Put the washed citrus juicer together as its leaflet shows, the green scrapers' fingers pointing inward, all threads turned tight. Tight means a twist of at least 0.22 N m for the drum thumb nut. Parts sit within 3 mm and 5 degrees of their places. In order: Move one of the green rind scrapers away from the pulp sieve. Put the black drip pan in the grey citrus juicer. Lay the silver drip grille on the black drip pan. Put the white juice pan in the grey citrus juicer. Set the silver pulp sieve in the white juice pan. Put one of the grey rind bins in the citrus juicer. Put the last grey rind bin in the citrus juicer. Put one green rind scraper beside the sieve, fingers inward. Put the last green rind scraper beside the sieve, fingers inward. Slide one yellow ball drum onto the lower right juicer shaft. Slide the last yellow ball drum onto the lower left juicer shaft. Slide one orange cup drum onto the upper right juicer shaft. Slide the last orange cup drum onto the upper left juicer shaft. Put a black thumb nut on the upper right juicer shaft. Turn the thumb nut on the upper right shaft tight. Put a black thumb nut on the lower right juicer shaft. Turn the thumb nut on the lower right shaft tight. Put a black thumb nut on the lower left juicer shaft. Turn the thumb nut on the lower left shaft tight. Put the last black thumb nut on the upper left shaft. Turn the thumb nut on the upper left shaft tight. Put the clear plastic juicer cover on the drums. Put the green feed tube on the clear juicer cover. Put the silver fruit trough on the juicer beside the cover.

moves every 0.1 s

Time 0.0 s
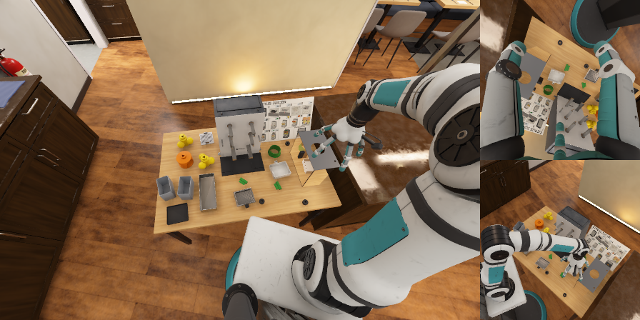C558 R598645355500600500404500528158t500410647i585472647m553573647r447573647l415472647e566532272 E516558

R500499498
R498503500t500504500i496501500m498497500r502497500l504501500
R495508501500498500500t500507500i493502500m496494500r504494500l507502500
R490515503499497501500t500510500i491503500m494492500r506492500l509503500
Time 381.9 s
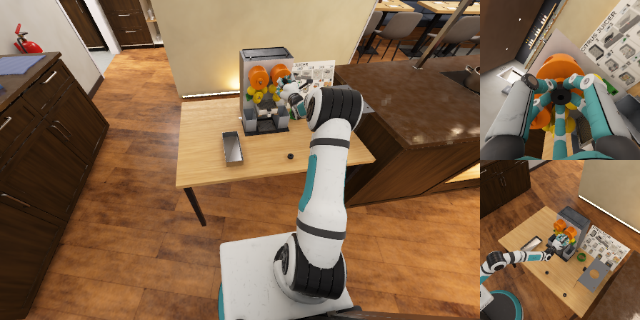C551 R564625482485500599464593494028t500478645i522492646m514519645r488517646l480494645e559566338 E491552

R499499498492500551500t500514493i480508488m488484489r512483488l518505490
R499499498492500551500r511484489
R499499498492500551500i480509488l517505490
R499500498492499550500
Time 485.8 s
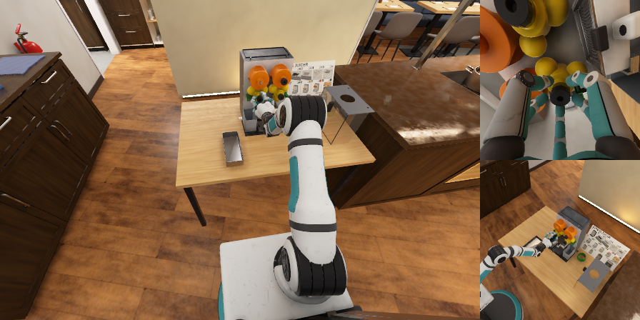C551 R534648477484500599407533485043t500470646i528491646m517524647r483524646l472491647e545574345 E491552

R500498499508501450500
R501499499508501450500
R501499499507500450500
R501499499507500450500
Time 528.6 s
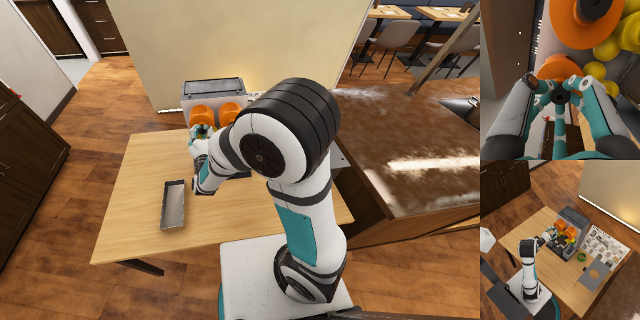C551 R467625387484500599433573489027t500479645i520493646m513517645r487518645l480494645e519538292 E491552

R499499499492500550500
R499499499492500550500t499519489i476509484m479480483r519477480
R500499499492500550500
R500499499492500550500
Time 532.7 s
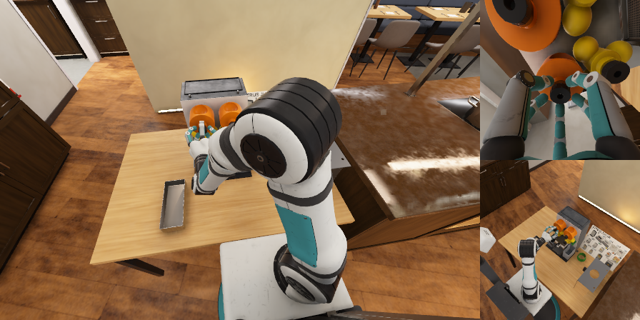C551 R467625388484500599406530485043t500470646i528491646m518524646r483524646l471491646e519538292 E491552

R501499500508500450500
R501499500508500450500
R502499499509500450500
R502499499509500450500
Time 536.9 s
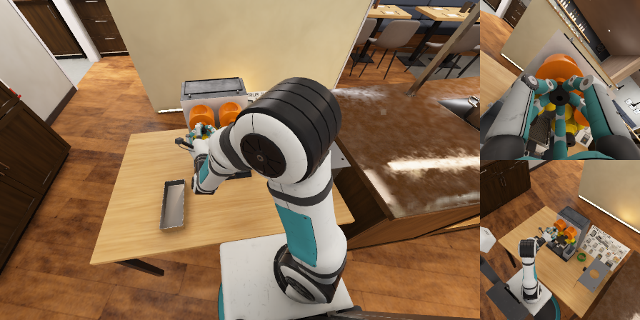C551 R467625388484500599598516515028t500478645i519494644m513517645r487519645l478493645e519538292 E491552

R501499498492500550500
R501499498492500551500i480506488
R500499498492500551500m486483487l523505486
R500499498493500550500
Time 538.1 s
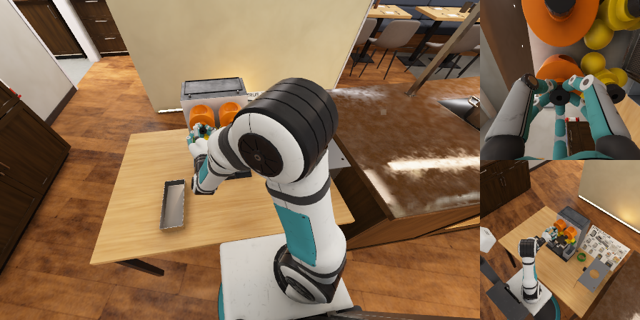C551 R467625388485500599415551487028t500478645i520494644m513517645r487519645l479493645e518539292 E491552

R500497498492499551500
R500497498492500551500
R500497498493500550500
R501497498493500550500
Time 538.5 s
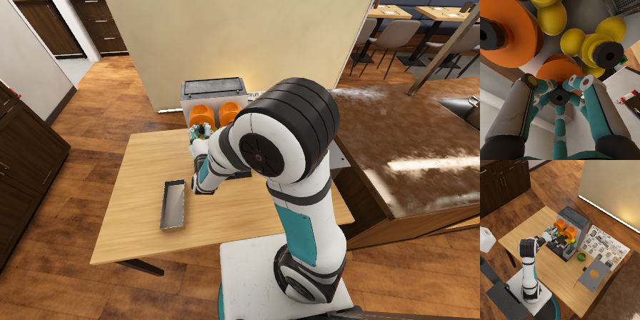C551 R467625388485500599404475485028t500478645i520494645m513517645r487518645l479493645e519538292 E491552

R501497498492500551500
R501497498492500551500
R501497498493500550500
R501498498493500550500t500517491m485484488r511480487
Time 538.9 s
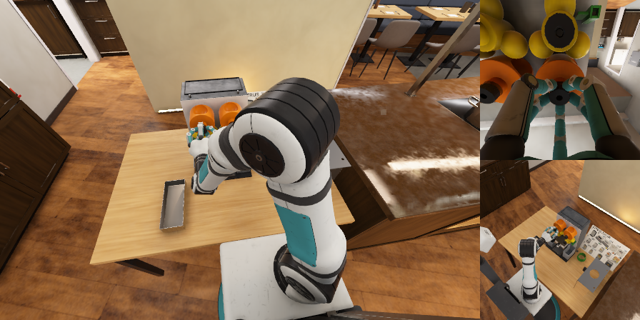C551 R467625388485500599449414493028t500478645i520493645m513516645r487518645l479493645e519538292 E491552

R501498498493500551500
R501498498493500547500
R502498498496499529500
Rm487484488
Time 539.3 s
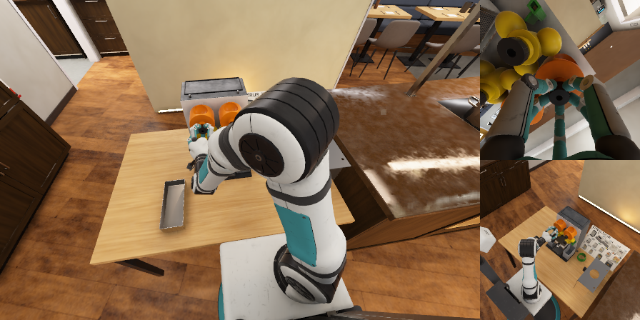C551 R467625388484500599511401502027t500478645i520494645m512517645r486518645l479492645e519538292 E491552

R502498498500500501500
Ri480505489r512481487l522507487
Rt500513493i485504492m490488492r509485491l517505491
Rt500504498i495501498m497496498r503495498l506502498
Rt500499500i500501500m500501500r500501500l500500499
Ri501500500l500500499
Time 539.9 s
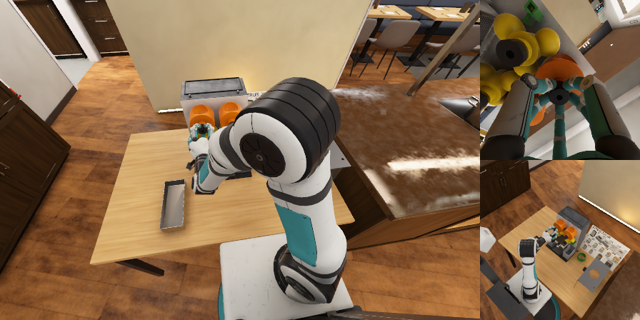C551 R467625388484500599512401502029t500477646i520493645m512517645r486518645l478492646e519538292 E491552

R501499499m500501499r500501499l500500499
Rt500500499i500500499r499500499l500500499
Rt500498500i502499500m502502500r498502500l498499500
Rt500497500i503499500m502503500r498502500l497499500
Ri503499500m502502500
Rt500498500i503499500m502503500l498500500
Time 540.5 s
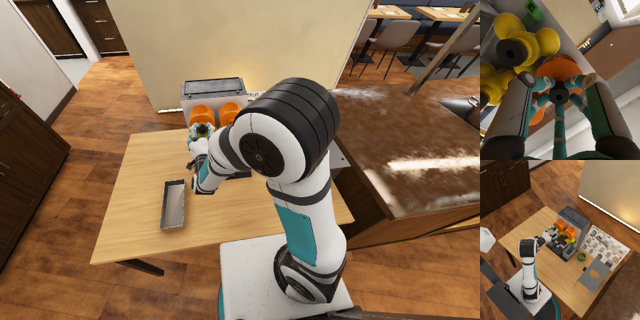C551 R467625388484500599511401502038t500473646i525492645m515521645r483522645l474490645e519538292 E491552

Rt500498500i503499501m502503501r499502501l498500501
Ri503499501
R502499500501500497500m502502501r499502501l498500501
R502499500503500479500t500499501i502499501m501501501
R502499499506500459500m501501501
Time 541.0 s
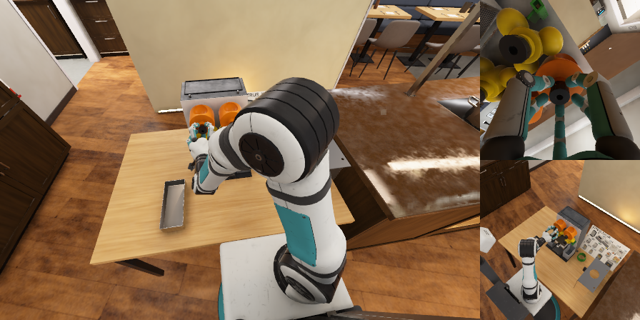C551 R467625388484500599497400500042t500471646i527491646m517524646r483523646l472490646e519538292 E491552

R502498499508500451500
R501499499508500450500
R501499499508500450500
R501499499508500450500
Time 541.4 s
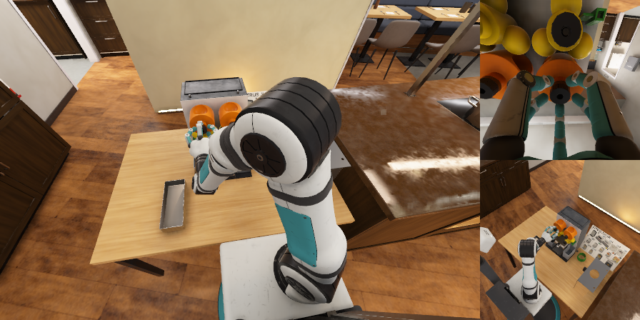C551 R467625388484500599429431489043t500470647i528491647m518524647r482524646l472491646e519538292 E491552

R501499500508500450500
R501499500508500450500
R501499499508500450500
R501499499508500451500
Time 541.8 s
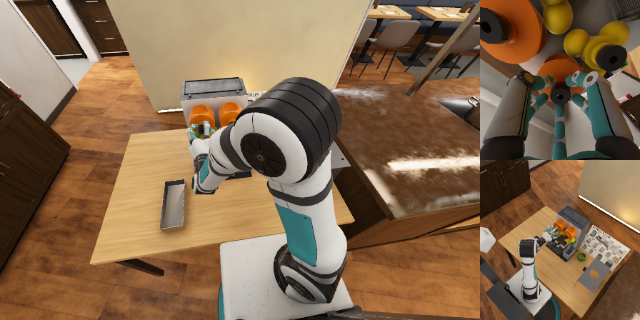C551 R467625388484500599402492484043t500470647i528491647m518524647r482524646l472491646e519538292 E491552

R501499499508500451500
R501499500509500450500
R501499500509500450500
R501499499508500450500
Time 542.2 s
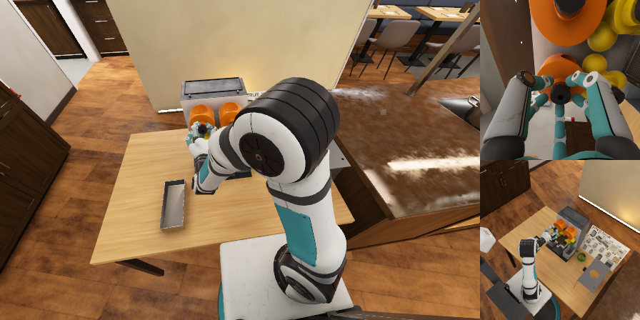C551 R467625388484500599425565488043t500470647i528491647m518524647r482524646l472491646e519538292 E491552

R501499499508500450500
R502499499508500450500
R502499500508500450500
R501499500508500450500
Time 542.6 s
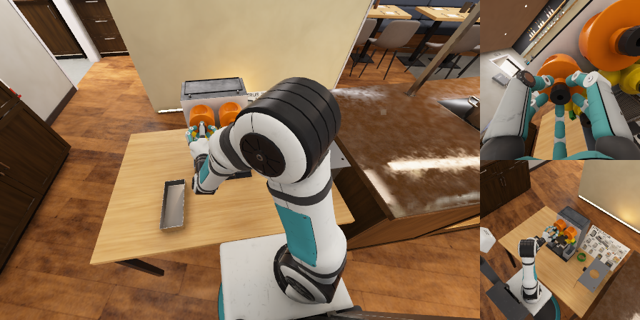C551 R467625388484500599501600500043t500470647i528491647m518524647r482524646l472491646e519538292 E491552

R501499499508500450500
R501499499508500450500
R501499499508500450500
R501499499508500450500
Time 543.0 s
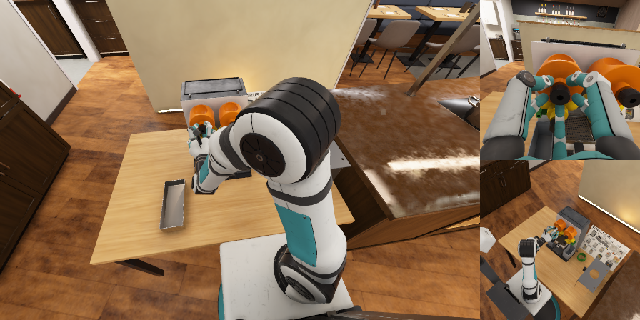C551 R467625388484500599571570511043t500470647i528491647m518524647r482524646l472491646e519538292 E491552

R501499499508500450500
R501499500508500450500
R501499500508500450500
R502499499508500450500
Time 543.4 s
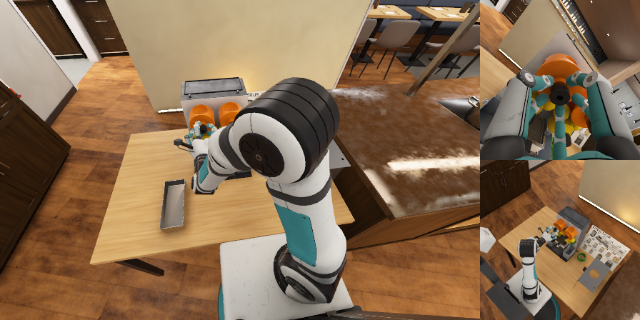C551 R467625388485500599599499515043t500470647i528491647m518524647r482524646l472491646e519538292 E491552

R502499499508500450500
R501498499508500450500
R501499499508500450500
R501499499507500454500
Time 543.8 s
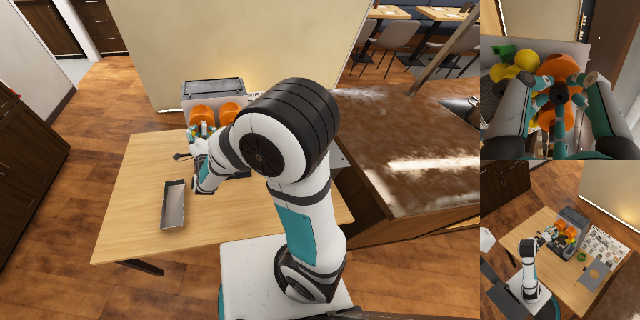C551 R467625388485500599569428511043t500470647i528491647m518524647r482524646l472491646e519538292 E491552

R501499500504500472500
R501498500501500490500
hold
hold
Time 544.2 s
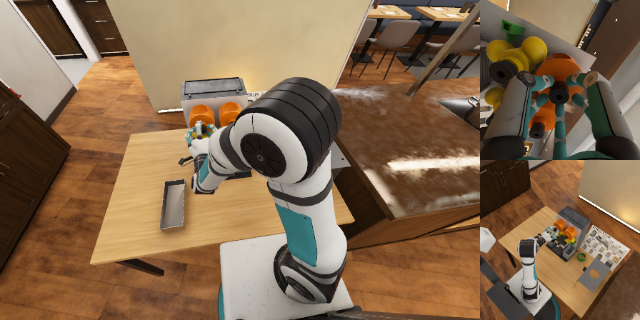C551 R467625388485500599548413508043t500470647i528491647m518524647r482524646l472490646e519538292 E491552

Rt500502500i498501500m499499500r501500501l501501500
Rt500506500i495502500m497496500r502497501l504502500
Rr503497500
Rt500506500i495502500m497496500r503495500l504501500
Rt500503500i496501500m497496500r503496500l505501500
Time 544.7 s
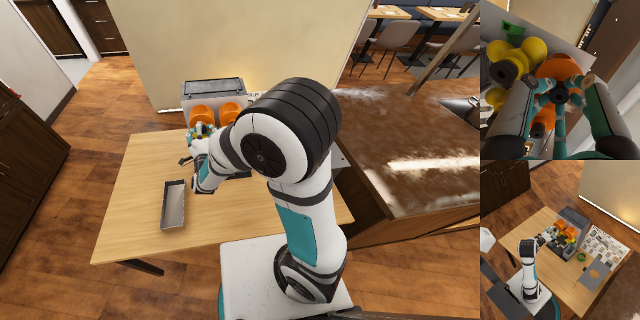C551 R467625388485501599548413508035t500476647i524492647m515521647r485521647l475492647e519538292 E491552

Rt500505497i494502497m496495497r504494497l506502497
Rt500511494i486504492m492489492r508489492l514504492
hold
R502499498500500504500t500509495i489504494m494492495r506491494l511504494
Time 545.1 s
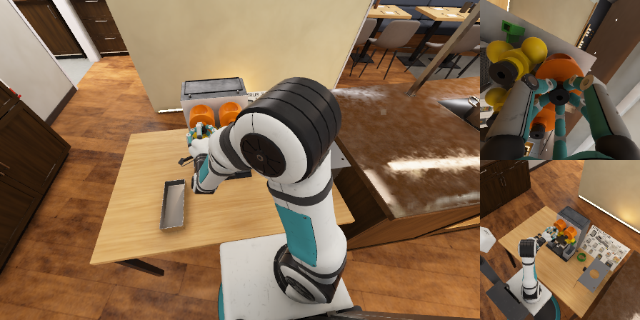C551 R467625388485501599548413508028t500478646i521493645m512517644r487518645l478493645e519538292 E491552

R502499498497500522500t500513494i484505491m492488493r509487492l516505492
R502499498494500541500t500514492i482505489m490487491r510485490l518506490
R502499498493500549500i481505489m489486491r510484490l519505490
R501499498492500551500
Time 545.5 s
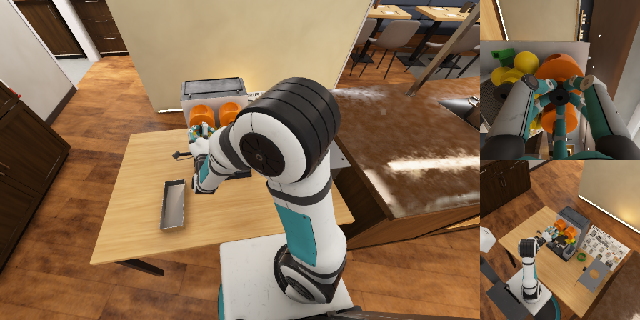C551 R467625388484500599579440513027t500478646i521494645m513517645r488518645l478493645e519538292 E491552

R501499498492500551500t500514493
R501499498492500551500t500515492i480505488m489485489r510483489l519505489
R501499498492500551500m489485490
R501499498492500551500
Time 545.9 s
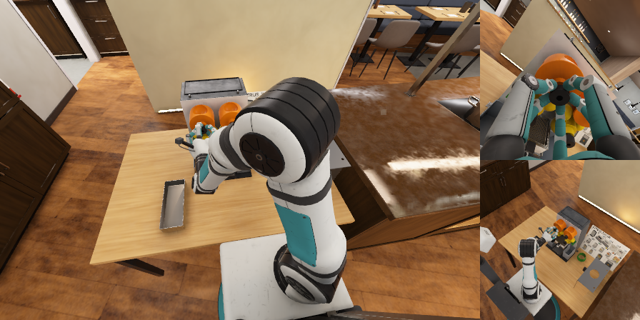C551 R467625388484500599598515515027t500478645i521494645m512517645r488518645l478493645e519538292 E491552

R501499498492500551500
R501499498492500551500
R501498498492500552500
R501498498492500552500
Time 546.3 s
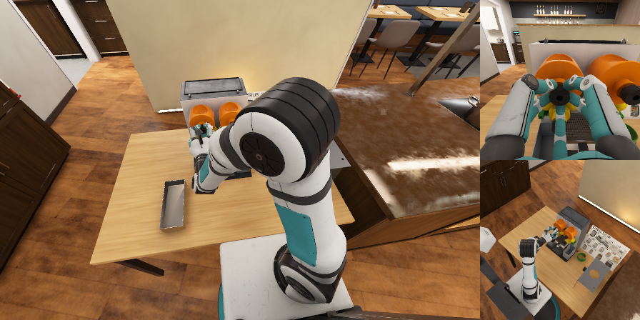C551 R467625388484500599550586508027t500478645i520494645m512517645r488518645l478493645e519538292 E491552

R501498498492500551500
R501498498492500551500
R501498498492500551500
R501498498492500551500
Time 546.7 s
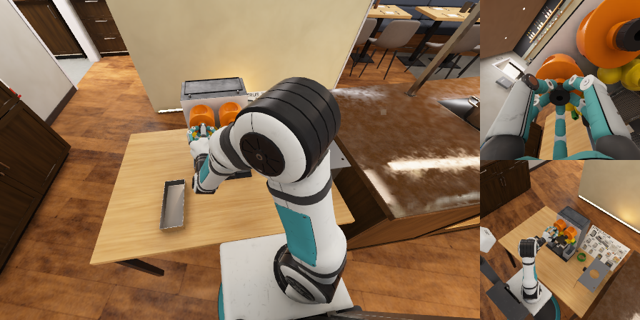C551 R467625388484500599476597496027t500478645i521494645m512517645r488518645l478493645e519538292 E491552

R501498498492500551500
R501498498492500551500t500514493r509482490
R501498498492500551500
R501498498492500551500
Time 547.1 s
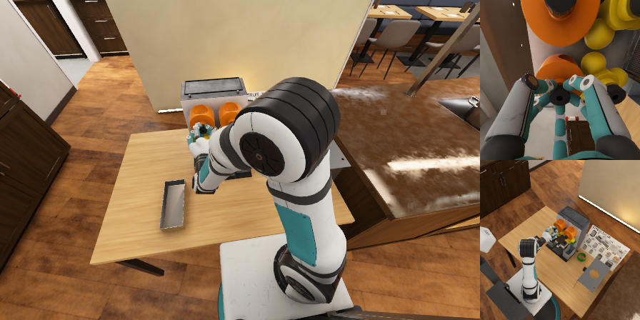C551 R467625389484500599415551486027t500478646i521494645m513517645r488518645l478493645e519538292 E491552

R501497498492500551500
R501497498492500551500i481505489
R501497498492500552500m490486491r508483490l518505490
R501498498492500552500
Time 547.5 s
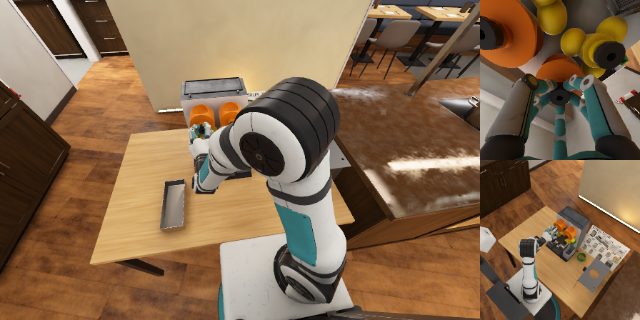C551 R467625389484500599404475485027t500478646i521494645m513517645r488518645l479493645e519538292 E491552

R502498498492500551500
R502498498492500551500t500513493i482504490m490487491r507484490
R502498498492500551500
R502498498492500551500
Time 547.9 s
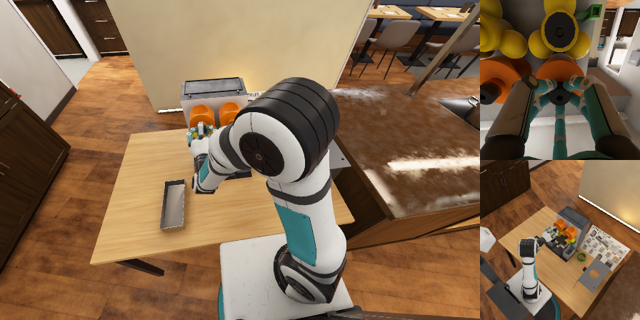C551 R467625389484500599450414492027t500478646i521494645m513517645r488518645l479493645e519538292 E491552

R502498498492500551500
R502498498493500548500
R502498498496500530500
Rt500514493i481505489
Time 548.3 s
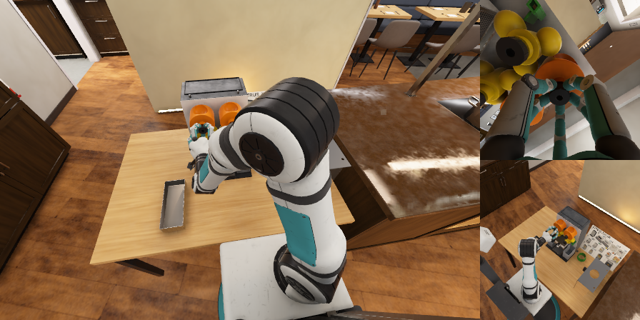C551 R467625389484500599511401502027t500478646i521494645m513517645r487518645l479493645e519538292 E491552

R502499498500500502500
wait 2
Rt500511494i485503492m492490493r506488493l514504492
Rt500504498i495501498m497496498r502496498l505501498
Rt500499500i501500500m500501500r499500500l499500500
hold
Rt500499500m500501500r499500500
Ri500500499m500500499r499501500l499500500
Rt500497500i502499500m502502500r498502500l497499500
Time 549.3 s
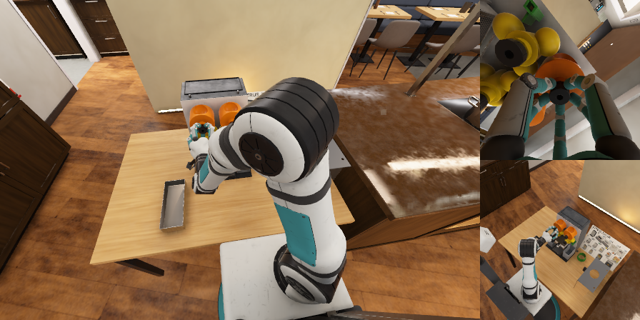C551 R467625389484500599512401502032t500475646i523493646m514519645r486519646l477492645e519538292 E491552

Rt500496500i503499500m502503500r498503500l497499500
Rt500497500i503499500r499502500
Rt500498500r499502500
R501498499500500497500t500499500i502499501m501502501r499502501l499500501
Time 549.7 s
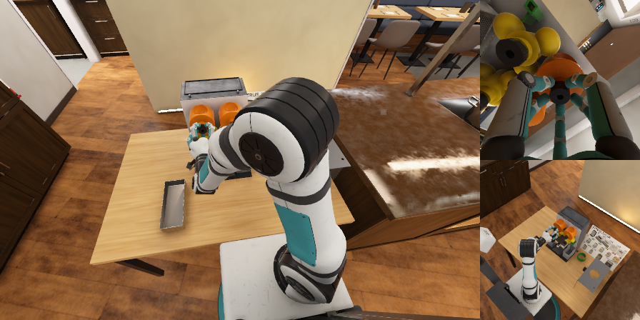C551 R467625389484500599512401502038t500472646i526492646m516521645r485522645l474491645e519539293 E491552

R501498499503500479500t500499500i502499501m501502501r498502501l498499501
R501499499507500459500t500499500
R501500500508500451500m501502500
R501499500508500450500m501501500
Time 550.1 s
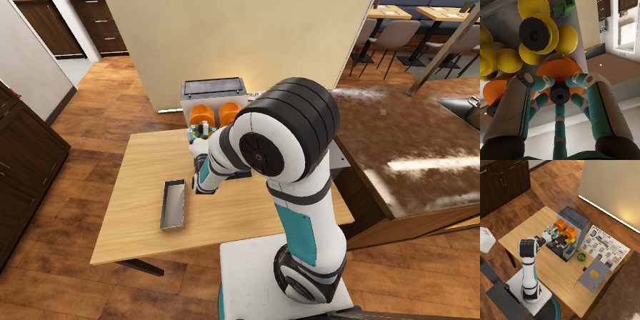C551 R467625388484500599461408494042t500471646i528491646m517523646r483523646l472491646e519538292 E491552

R501499499508500450500
R501499499508500450500
R501499499508500450500
R501499500508500450500
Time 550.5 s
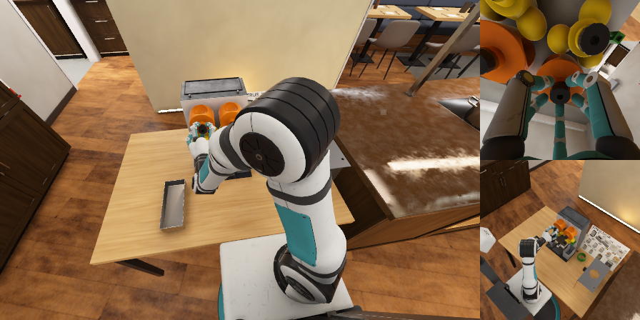C551 R467625388484500599408463485042t500471646i528491647m517524646r483523646l472491646e519538292 E491552

R501499499508500450500
R501499499508500450500
R501499499508500450500
R501498500509500450500
